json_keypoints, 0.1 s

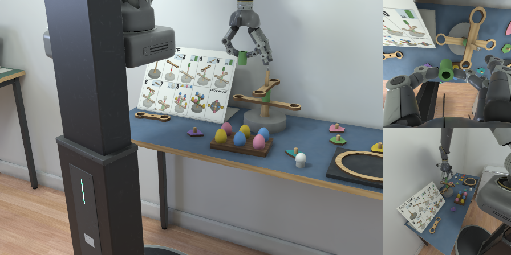R 570 -42 288, 0 0 -100, 25 -97 0, 27, tips 0 -28 158, 30 94 176, 0 22 160, -30 98 175. Base. Camera -738 -926 668, 69 61 -39, 66 -75 -1
{"arm": {"points": [569.7, -42.4, 408.4, 564.4, -19.9, 288.3, 576.1, -65.1, 288.4], "thumb": [0.0, -28.5, 157.6], "index": [30.3, 94.5, 176.1], "middle": [0.0, 21.5, 160.0], "ring": [-30.3, 97.9, 175.4]}, "base": [0.0, 0.0, 0.000]}

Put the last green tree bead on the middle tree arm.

{"arm": {"points": [598.2, -76.2, 423.5, 594.6, -60.8, 303.5, 602.8, -92.1, 303.6], "thumb": [0.0, -23.5, 156.1], "index": [30.3, 95.0, 176.0], "middle": [0.0, 13.0, 156.4], "ring": [-30.3, 98.0, 175.3]}, "base": [0.2, 0.0, 0.000]}
